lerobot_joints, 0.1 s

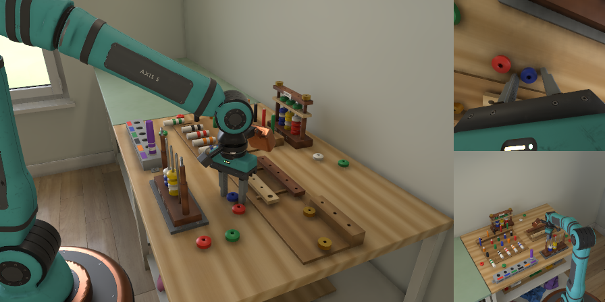R joints 28 0 120 0 60 -48, 540 -252 773, 0 0 -100, -34 94 0, 46. Base. Camera 134 -838 1258, 49 74 -45, 83 -56 -1
{"j1.pos": 27.9, "j2.pos": -0.3, "j3.pos": 120.4, "j4.pos": 0.3, "j5.pos": 59.8, "j6.pos": -47.9, "grip.pos": 42, "forward.pos": 0.0, "left.pos": 0.0, "turn_left.pos": 0.0}

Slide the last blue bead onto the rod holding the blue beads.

{"j1.pos": 27.8, "j2.pos": -0.3, "j3.pos": 120.4, "j4.pos": 0.3, "j5.pos": 59.9, "j6.pos": -47.9, "grip.pos": 5, "forward.pos": -0.1, "left.pos": 0.2, "turn_left.pos": 0.0}
